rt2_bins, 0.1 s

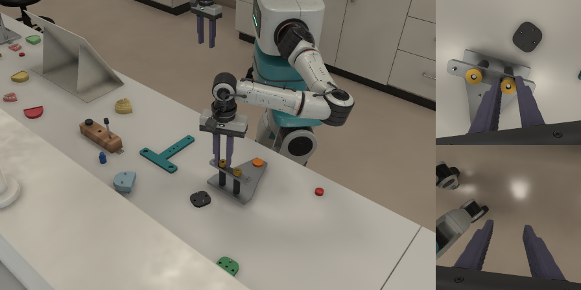R 321 -179 168, 0 0 -100, 72 -70 0, 49. L 296 521 115, 0 0 -100, 95 -32 0, 23. Base. Camera 371 1502 966, -5 -78 -62, -100 5 1

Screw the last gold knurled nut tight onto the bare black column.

0 128 128 128 128 128 128 157 128 128 128 128 128 85 255 128 128 128
